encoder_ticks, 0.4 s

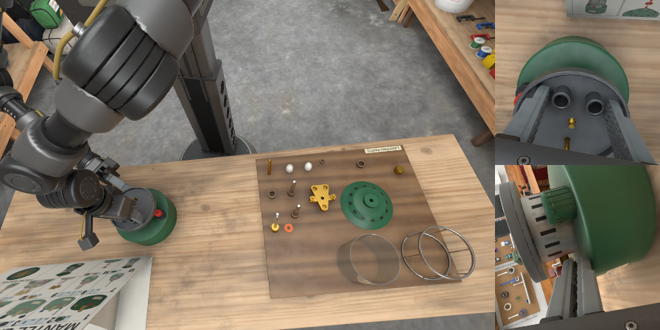R joints 39 35 -88 95 3 4 -46, 473 -19 85, 35 89 -30, -11 -27 -96, 3. L joints 93 -3 -126 73 -56 13 -7, 558 37 134, 0 0 -100, 6 -100 0, 58. Torso joints 931. Base. Camera 651 413 735, -43 -13 -89, -17 98 -6
2490,2450,1041,3124,2085,2094,1525,3,3104,2008,618,2873,1411,2193,1963,58,931,0,0,2048

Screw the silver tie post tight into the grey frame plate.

2491,2448,1041,3120,2082,2090,1527,7,3136,2053,651,2931,1377,2189,2034,58,931,0,0,2048
